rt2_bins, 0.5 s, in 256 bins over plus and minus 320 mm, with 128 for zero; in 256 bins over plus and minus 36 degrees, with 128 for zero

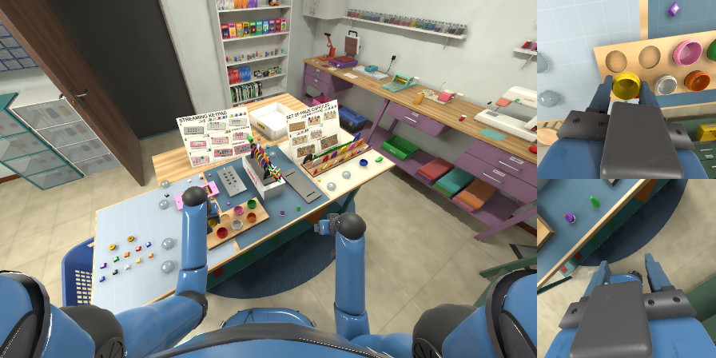R 432 -227 966, 41 0 -91, 1 -100 0, 63. L 488 248 919, 13 2 -99, 23 -97 1, 49. Base. Head 0 49. Camera 108 0 1630, 66 0 -75, 0 -100 0

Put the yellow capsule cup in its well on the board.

0 128 128 128 128 128 128 85 149 115 128 129 141 84 129 128 128 128 128 128
